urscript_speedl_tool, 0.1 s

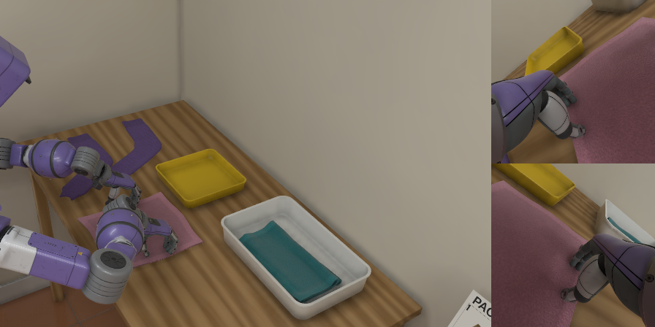R -197 1205 1299, 0 100 0, 84 0 54, 46, tips 15 16 124, 21 77 125, 4 77 125, -13 78 122. L -321 1204 1492, 0 100 0, -84 0 -54, 46, tips 15 -17 124, 21 -77 125, 4 -77 125, -12 -78 122. Base. Camera 2022, 3 57 82, 100 -5 0

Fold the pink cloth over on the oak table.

speedl(in_tool([0.000, 0.000, 0.000, 0.00, 0.00, 0.00]), a=5) # right
rq_move(132) # right
set_thumb([0.000, 0.000, 0.000]) # right
set_index([0.000, 0.000, 0.000]) # right
set_middle([0.000, 0.000, 0.000]) # right
set_ring([0.000, 0.000, 0.000]) # right
speedl(in_tool([0.002, -0.001, 0.012, 0.00, 0.00, 0.00]), a=5) # left
rq_move(133) # left
set_thumb([0.000, 0.000, 0.000]) # left
set_index([0.000, 0.000, 0.000]) # left
set_middle([0.000, 0.000, 0.000]) # left
set_ring([0.000, 0.000, 0.000]) # left
set_base([0.000, 0.000, 0.00])
